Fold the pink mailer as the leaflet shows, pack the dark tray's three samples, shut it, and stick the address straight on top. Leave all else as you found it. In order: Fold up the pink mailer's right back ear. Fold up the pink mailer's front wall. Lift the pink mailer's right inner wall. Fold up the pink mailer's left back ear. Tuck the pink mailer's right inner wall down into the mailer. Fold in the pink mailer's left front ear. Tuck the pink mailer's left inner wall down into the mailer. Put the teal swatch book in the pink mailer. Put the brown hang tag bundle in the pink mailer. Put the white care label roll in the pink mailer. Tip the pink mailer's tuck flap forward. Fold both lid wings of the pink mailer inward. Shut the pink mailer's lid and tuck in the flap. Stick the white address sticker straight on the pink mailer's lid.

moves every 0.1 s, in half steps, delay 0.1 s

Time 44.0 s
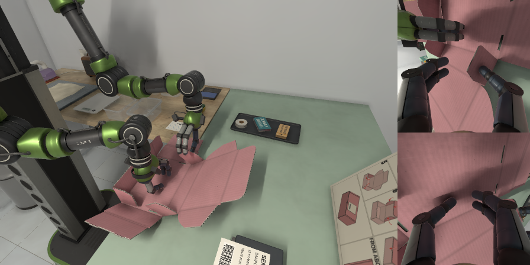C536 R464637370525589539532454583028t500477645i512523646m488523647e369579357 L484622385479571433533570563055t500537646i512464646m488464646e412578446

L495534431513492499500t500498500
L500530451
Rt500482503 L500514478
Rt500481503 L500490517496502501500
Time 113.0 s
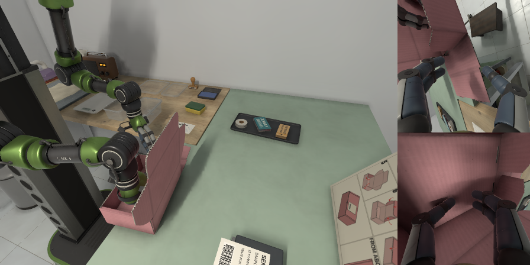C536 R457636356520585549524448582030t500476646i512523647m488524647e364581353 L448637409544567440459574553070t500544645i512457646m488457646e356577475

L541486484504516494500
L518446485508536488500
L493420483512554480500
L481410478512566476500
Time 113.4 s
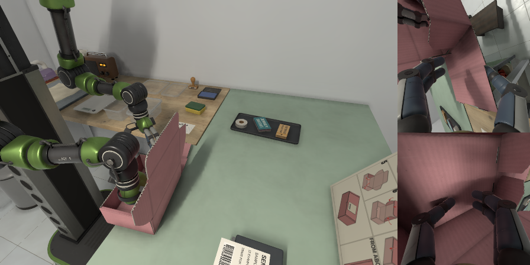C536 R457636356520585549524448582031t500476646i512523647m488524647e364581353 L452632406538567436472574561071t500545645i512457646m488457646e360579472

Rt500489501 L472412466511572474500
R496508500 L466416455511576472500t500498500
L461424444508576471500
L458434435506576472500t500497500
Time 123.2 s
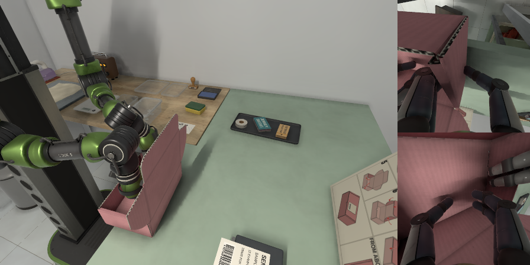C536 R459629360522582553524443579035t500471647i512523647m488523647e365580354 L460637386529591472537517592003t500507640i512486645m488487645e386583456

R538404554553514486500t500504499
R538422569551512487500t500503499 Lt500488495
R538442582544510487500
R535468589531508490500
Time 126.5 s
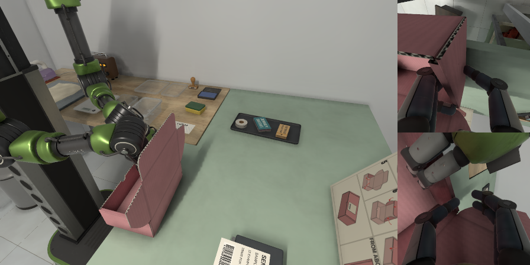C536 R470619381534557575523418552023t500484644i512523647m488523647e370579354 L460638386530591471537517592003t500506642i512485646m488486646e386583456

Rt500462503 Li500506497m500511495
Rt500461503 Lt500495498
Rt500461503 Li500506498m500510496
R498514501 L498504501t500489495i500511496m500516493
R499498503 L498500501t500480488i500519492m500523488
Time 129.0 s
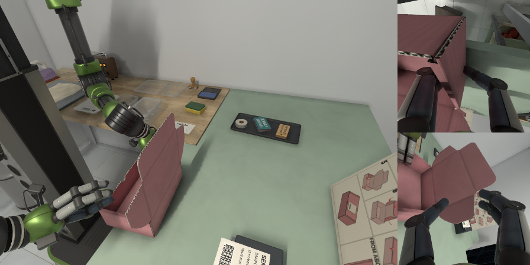C536 R444593321583505556526408470056t500463646i512536647m488535647e348583351 L460638386529591472537516592003t500506642i512485646m488486646e386583456

B507500504
B518500508
B530500513
Lt500485493i500515494m500521490 B541501518
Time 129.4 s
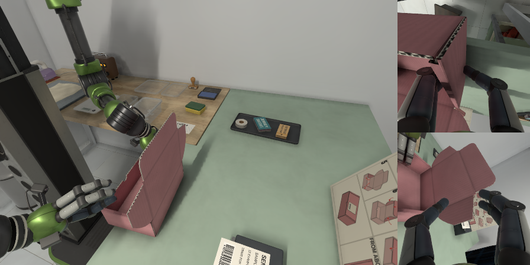C536 R449593321582505557526408470056t500463646i512536647m488535647e356582349 L464637386530591472535516592003t500506642i512486646m488486646e392583454

Lt500483491i500517493m500523488 B548501521
Lm500522489 B552501522
Lt500488494i500513495m500519491 B553501522
L497498503i500512495 B549501521
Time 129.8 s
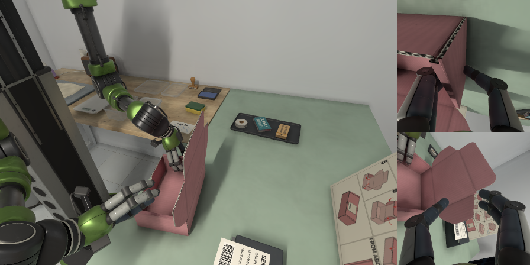C536 R476594320578505562529409472056t500463646i512536647m488535647e382582343 L487638387531591474529516594003t500506642i512486646m488487646e410583450

B542500519
Lt500485493i500515494m500521490 B532500515
Lt500482490i500517492m500523488 B521500509
Lt500485493i500515494m500521490 B509500504
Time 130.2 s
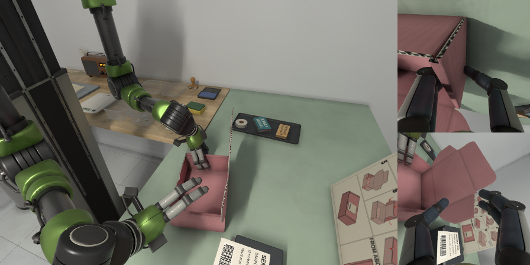C536 R497594322575505566530409473056t500463646i512536647m488535647e398583340 L504638388533591476524517596003t500506642i512486646m488487646e422583448

Lt500483491i500517493m500523488
Lt500488494i500513495m500519491
hold
hold
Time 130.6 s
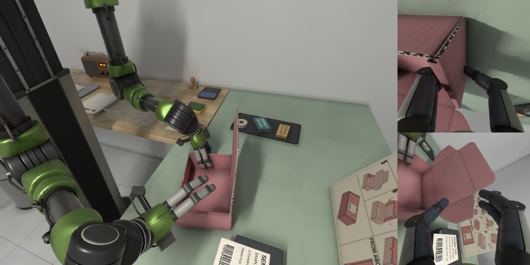C536 R497593322574505567530408473056t500463646i512536647m488535647e399583339 L504637389533591476524516596003t500507642i512486646m488487646e422583448

hold
hold
hold
hold
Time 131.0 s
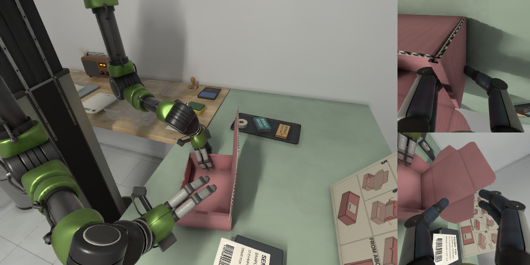C536 R498594322574505567530408473056t500463646i512536647m488535647e399583339 L505638389533591476524516596003t500507642i512486646m488487646e423583448

hold
hold
hold
L504500516500502500500t500490496i500511496m500517492
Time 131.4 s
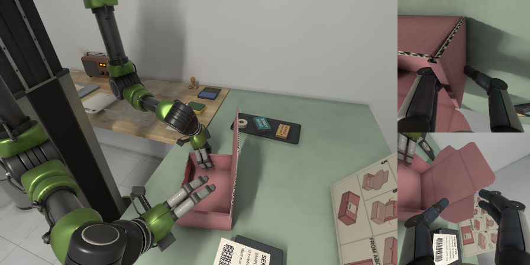C536 R498593322574505567530408473056t500463646i512536647m488535647e399583339 L505638389533591476524516596003t500507642i512486646m488487646e423583448

L510498531500506500500t500492497i500509496m500515493
L514498542500508500500t500494498i500507497m500514494
L516500547500508500500t500495499i500506498m500512495
L516500547499508498500t500496499
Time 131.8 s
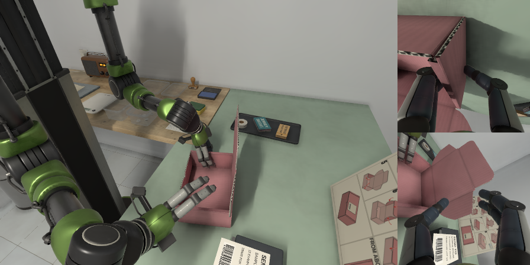C536 R498593322574505567530408473056t500463646i512536647m488535647e399583339 L506638393532591475527516595004t500507642i512485646m488487646e421583450

L516500547499508498500t500496499i500505498m500511495
L516500547499508498500
L516500545500506500500t500497499i500504498m500509496
L511500534500504500500t500499500i500502500m500503499
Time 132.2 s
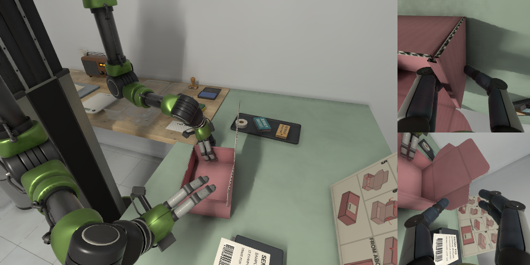C536 R498593322574505567530408473056t500463646i512536647m488535647e399583339 L509638400531591473531517593005t500508643i512485647m488487646e418583452

Lt500501500i500499500m500499500
Lt500502500i500498500m500498500
Lt500503500i500497500m500497500
Lt500504500i500496500m500496500
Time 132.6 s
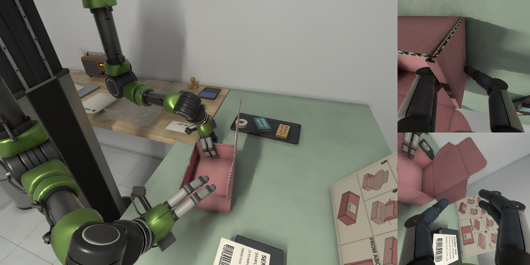C536 R498593322574505567530408473056t500463646i512536647m488535647e399583339 L510638404530591473533517593009t500509643i512483647m488484647e417583452

Lt500511502i500493500m500492500
Lt500512502i500496500m500495500
hold
Lt500505501m500499500
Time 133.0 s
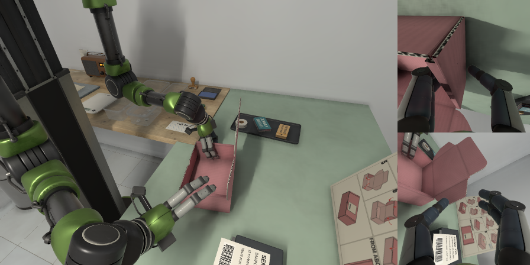C536 R498593322574505567530408473056t500463646i512536647m488535647e399583339 L510638404531591473533516593025t500520645i512477647m488478647e417583452

hold
Lt500502500
L498494501t500501500
L490472502
L479444502
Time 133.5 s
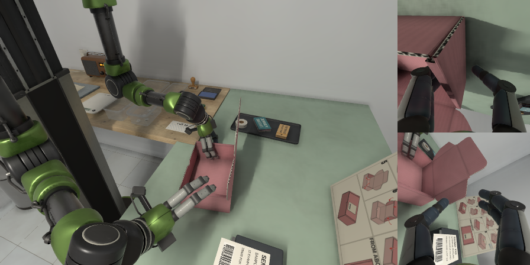C536 R498593322574505567530408473056t500463646i512536647m488535647e399583339 L510637404531591473533516593029t500524645i512477647m488477647e417583453

L473426502
L471418503t500504500i500496500m500496500
L474424510t500513500i500487500m500487500
L483434522t500520500i500480500m500480500
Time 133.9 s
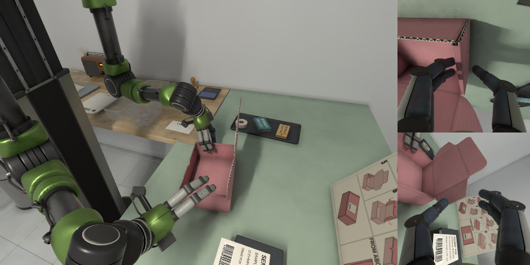C536 R498593322574505567530408473056t500463646i512536647m488535647e399583339 L507626404531591473533516593034t500526645i512475647m488475647e415582454

L498454539t500525500i500475500m500475500
L511472556503498501500t500526500i500473500m500473500
L520486567503496501500t500525500i500475499m500473499
L523490575505494502500t500519500i500479499m500481500
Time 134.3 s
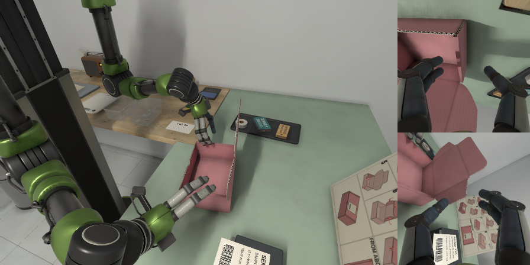C536 R498593322574505567530408473056t500463646i512536647m488535647e399583339 L507619410531591474532516593094t500556646i512445648m488445648e413582455

L525492576505494502500t500512499m500488499
L525492576507494502500
L525492576507494502500t500502500i500499500
L525492576507494502500
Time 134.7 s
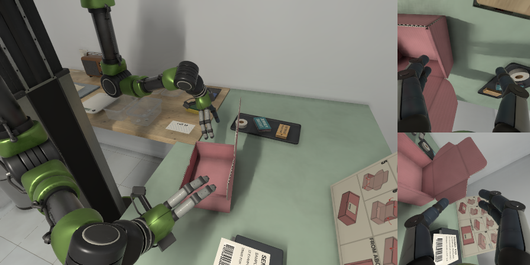C536 R498593322574505567530408473056t500463646i512536647m488535647e399583339 L511617422530593477529514595125t500571645i512429647m488430647e413582454

L525492576505494502500
L526492573505494502500
L529494570505492502500
L537496561507492502500
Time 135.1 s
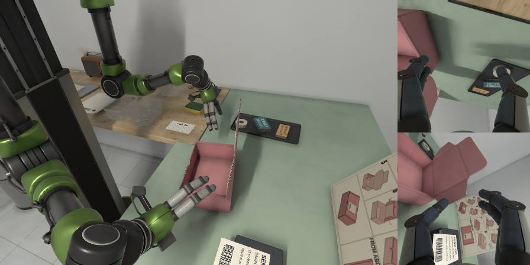C536 R498593322574505567530408473056t500463646i512536647m488535647e399583339 L515616435529594480526512596126t500572646i512429647m488429647e414582452

L549500548507494502500
L563502536505494502500
L572504526505494502500
L575504522505494502500
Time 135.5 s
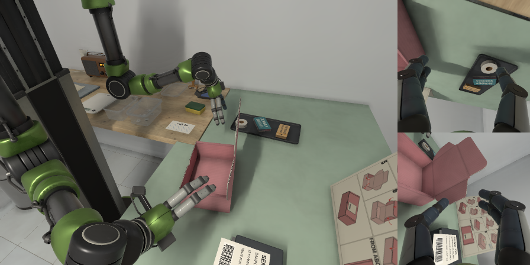C536 R498593322574505567530408473056t500463646i512536647m488535647e399583339 L523617442528595484522510597126t500572646i512429647m488429647e423583450

L574504520506494504500
L574504520506494504500
L575504522506494504500
L576504520505494502500
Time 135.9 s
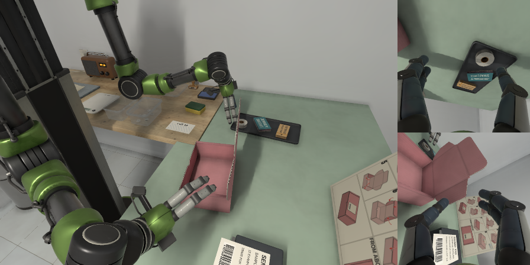C536 R498593322574505567530408473056t500463646i512536647m488535647e399583339 L536618446526596488519507598126t500572646i512429647m488429647e436581448

L576504520503494503500
L574504520503494503500
L575504522503494503500
L574504520506494504500
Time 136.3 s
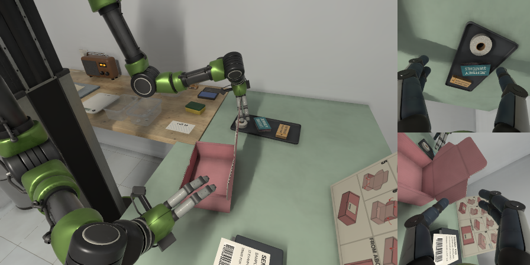C536 R498593322574505567530408473056t500463646i512536647m488535647e399583339 L549619449525597491515505599126t500572646i512429647m488429647e449578447

L576504520506494504500
L576504520504494505500
L574506520503494503500
L570508520503494503500
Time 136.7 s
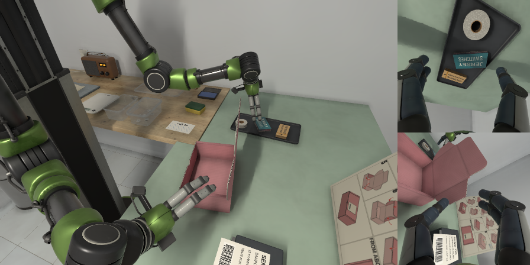C536 R498593322574505567530408473056t500463646i512536647m488535647e399583339 L561620452522597494512503599126t500572646i512429647m488429647e463572447

L555514515
L537522512
L517532506
L506534504
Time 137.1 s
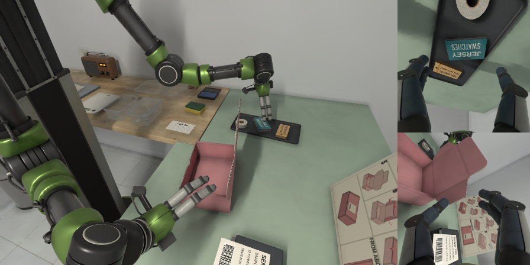C536 R498593322574505567530408473056t500463646i512536647m488535647e399583339 L570623455521598496510502599126t500572646i512429647m488429647e471568447

L500526500
L498514501
L498504501500500500500
hold
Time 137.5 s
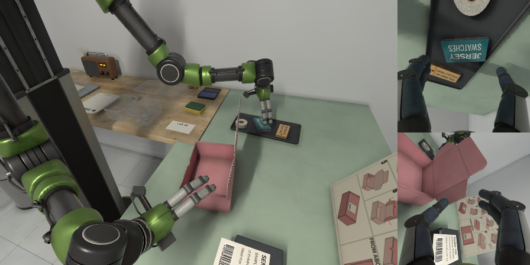C536 R498593322574505567530408473056t500463646i512536647m488535647e399583339 L571627455521598496510502600126t500572646i512429647m488429647e471567447

hold
L498498501503514501500t500496500i500504500m500504500
L497498499504530505500t500488500i500512500m500512500
L496498500507544506500i500511500m500512500
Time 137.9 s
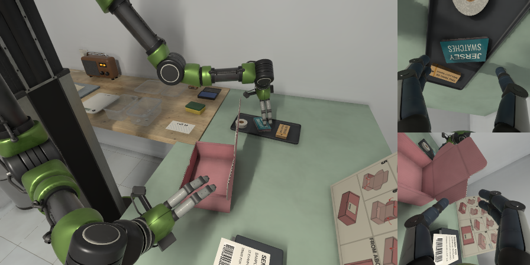C536 R498593322574505567530408473056t500463646i512536647m488535647e399583339 L571627455519598496516501599115t500567646i512434647m488435647e471568447

L496498501507548506500t500489500i500511500m500511500
L496496501506550504500t500489500i500511500m500511500
L498496501506550504500t500489500i500511500m500512500
L496498500506550504500t500490500i500510500m500510500
